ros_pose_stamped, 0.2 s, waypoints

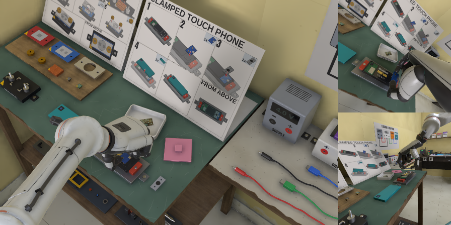R 490 268 51, 1 0 -100, 98 18 1, 19, tips 24 38 154, 24 94 156, 9 63 91, -14 60 81, -31 58 74. Camera 179 -301 1050, 39 48 -78, 78 -63 0
pose: {position: {x: 0.4896, y: 0.2684, z: 0.0506}, orientation: {x: 0.641, y: 0.767, z: 0.001, w: 0.005}}
gripper: {position: 0.0191}
thumb: {thumb_x: 0.0241, thumb_y: 0.0382, thumb_z: 0.1543}
index: {index_x: 0.0242, index_y: 0.0939, index_z: 0.1561}
middle: {middle_x: 0.0091, middle_y: 0.0633, middle_z: 0.0911}
ring: {ring_x: -0.0141, ring_y: 0.0599, ring_z: 0.0811}
little: {little_x: -0.0307, little_y: 0.0585, little_z: 0.0739}

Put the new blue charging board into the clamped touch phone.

pose: {position: {x: 0.4881, y: 0.2685, z: 0.0371}, orientation: {x: 0.642, y: 0.766, z: -0.005, w: 0.002}}
gripper: {position: 0.0040}
thumb: {thumb_x: 0.0238, thumb_y: 0.0417, thumb_z: 0.1533}
index: {index_x: 0.0242, index_y: 0.0909, index_z: 0.1551}
middle: {middle_x: 0.0091, middle_y: 0.0629, middle_z: 0.0914}
ring: {ring_x: -0.0144, ring_y: 0.0595, ring_z: 0.0812}
little: {little_x: -0.0302, little_y: 0.0584, little_z: 0.0739}
